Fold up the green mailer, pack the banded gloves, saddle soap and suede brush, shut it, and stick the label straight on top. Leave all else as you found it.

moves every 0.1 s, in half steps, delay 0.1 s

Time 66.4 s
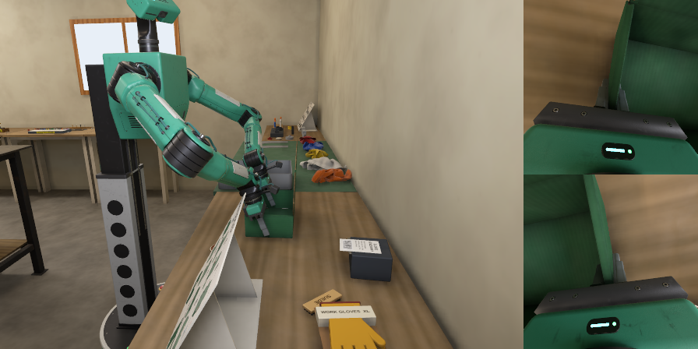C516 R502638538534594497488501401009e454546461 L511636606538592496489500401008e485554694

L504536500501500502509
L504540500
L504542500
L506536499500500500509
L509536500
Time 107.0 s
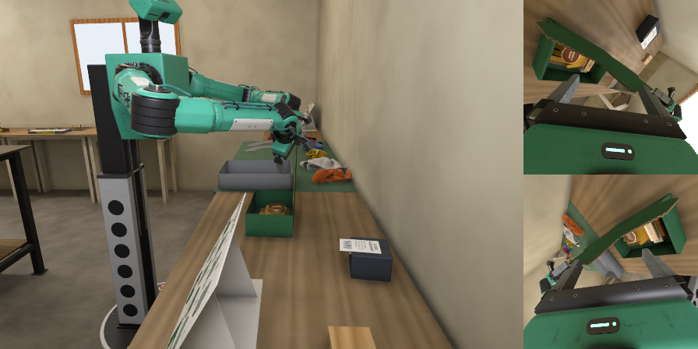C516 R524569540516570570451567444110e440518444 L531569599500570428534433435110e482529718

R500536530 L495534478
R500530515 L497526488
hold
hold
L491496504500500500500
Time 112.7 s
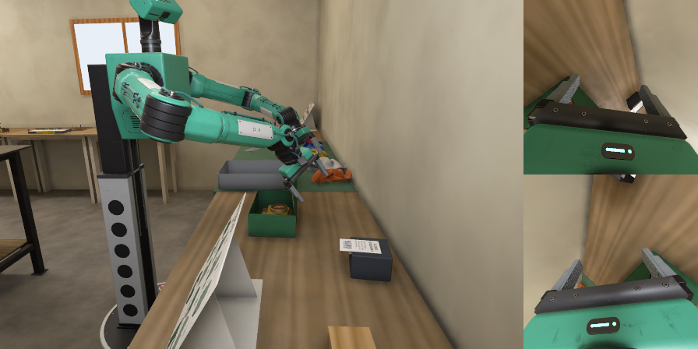C516 R540589525556579526432561460110e443523446 L550589612548579462557439445110e482533715

R457492501501528478500 L459492511493472479500
R457498501508538488500 L459498511490462491500
R464504502511538500500 L465504509490460502500e493534490
R482502503508524503500 L481504502493474503500
R494500502 L495500498
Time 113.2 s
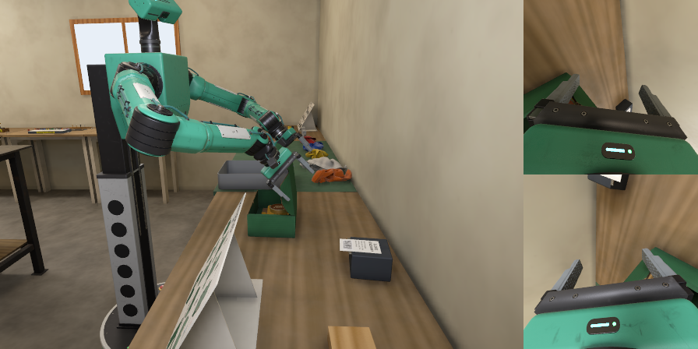C516 R530589524568572511431569479110e438529445 L541588615564572474562431463110e478541717

hold
hold
R485504520502502506500 L482504484499500507500
R470506537503502512500e525502513 L469508468499502513500
R469508550504494514500 L463506455499508513500
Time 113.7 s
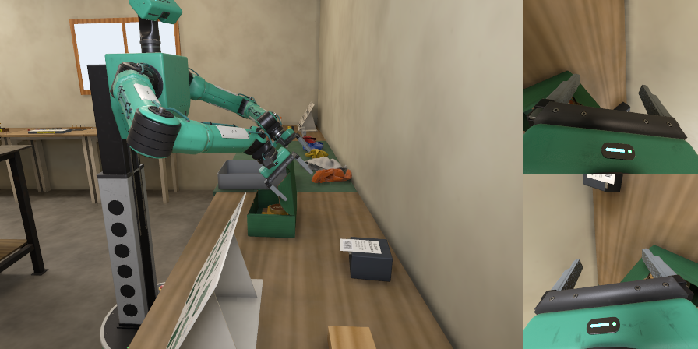C516 R528589526567573509428568482110e438530445 L539589614563574475565433465110e478542716

R475508559504482514500 L463506450499518513500
R482508564503460523500 L467506444501540522500e525476478
R488504562507442532500 L474504444501558532500e533456479
R494502551509442531500 L480502454500556530500e530460478
R493500549508450525500 L479502457499550527500
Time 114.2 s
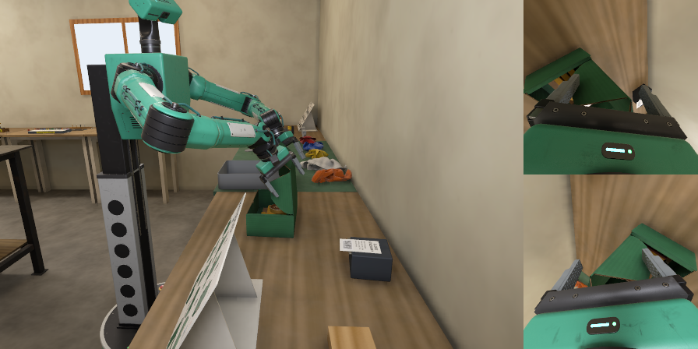C516 R522592539546584527424554464110e446526448 L531591601538584462564446446110e484538710

R491502550503454523500 L477502458501548523500
R493506540498458520500 L482506464506542519500
R497502523499474513500 L491502480505524511500
L497500493502506506500
hold
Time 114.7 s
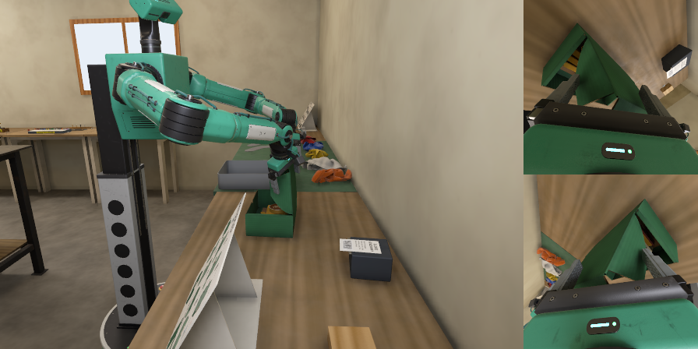C516 R521593548515588546435544438110e454524453 L528592593504588452548456424110e489534704

hold
hold
hold
R471502515505478502500 L471502497494526502500
R443506525511458500500 L444508496490552502500
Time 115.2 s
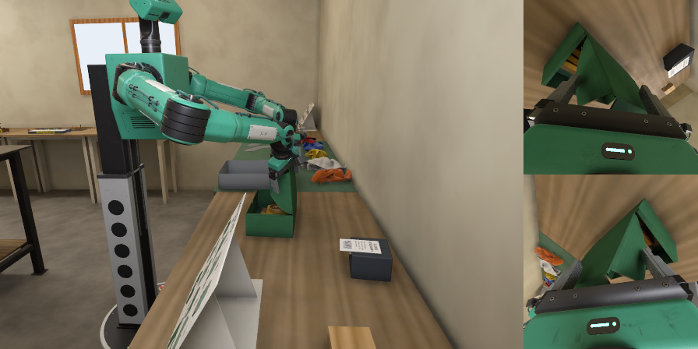C516 R521593549515588545435543437110e454524453 L528592593503588453548457423110e490534703

R441514521512464493500 L444514500488544497500
R452520514509476485500 L453520503486526488500
R458526509507480482500 L459526505485520485500e476520526
R459530507507480482500 L461530506487520484500
R465536504505478482500 L466534508489520485500
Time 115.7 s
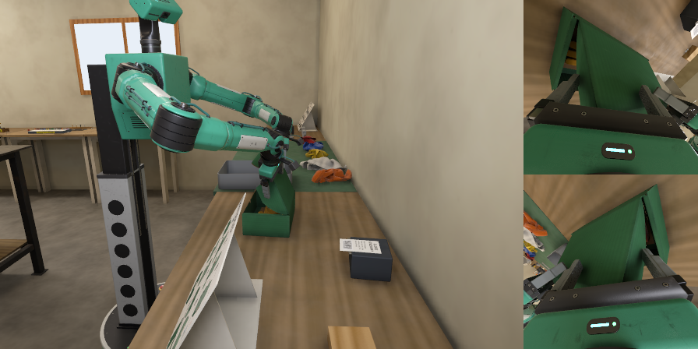C516 R508597553508583556459554426110e448528450 L515596592491583444517446417110e485539708

R468538503504478483500 L468536507490520487500
R475534498503482486500 L476532510492518486500
R479526496499484487500e495504498 L482528510493514488500
R482502493484488489500 L490518511492500492500
R482474493467494488500 L496512511491486493500
